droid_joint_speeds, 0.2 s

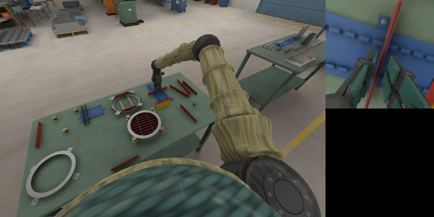R joints 102 26 34 62 -50 -55 -78, 936 -348 52, 0 0 -100, -100 -9 0, 22. Torso joints 781. Base. Camera 121 -32 776, 60 -27 -76, -41 -91 0

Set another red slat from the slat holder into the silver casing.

[-0.08, 0.02, 0.10, -0.03, -0.10, -0.01, 0.04, 0.80, -0.004, 0.000, 0.000, 0.00]
